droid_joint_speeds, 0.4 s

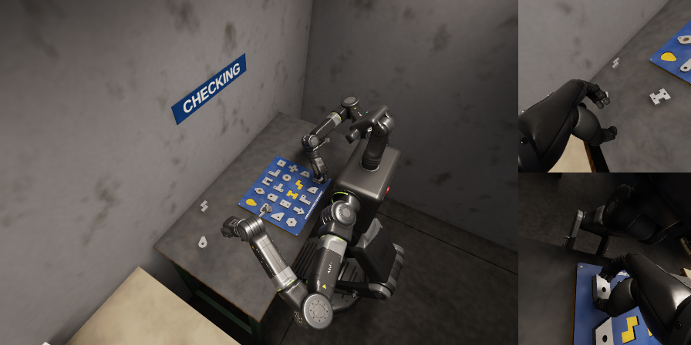R joints 80 54 -100 127 110 -73 -88, 216 -160 889, 1 1 -100, -89 45 0, 34, tips 15 21 124, 24 70 125, 7 70 125, -10 43 56, -22 41 51. L joints 115 105 -95 126 88 -72 13, 331 420 1067, 0 0 -100, -98 18 0, 44, tips 15 -17 124, 24 -76 125, 7 -76 125, -10 -40 66, -21 -39 59. Torso joints 315. Base. Camera -47 797 2050, 37 -54 -76, -84 -54 -3

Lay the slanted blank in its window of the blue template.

[-0.03, 0.00, -0.01, -0.02, -0.03, 0.02, -0.03, 0.80, 0.000, 0.000, 0.000, 0.000, 0.000, 0.000, 0.000, 0.000, 0.000, 0.000, 0.000, 0.000, 0.000, 0.000, 0.000, 0.00, 0.00, 0.00, 0.00, 0.00, 0.00, 0.00, 0.55, 0.000, 0.000, 0.000, 0.000, 0.000, 0.000, 0.000, 0.000, 0.000, 0.000, 0.000, 0.000, 0.000, 0.000, 0.000, 0.000, 0.000, 0.000, 0.000]
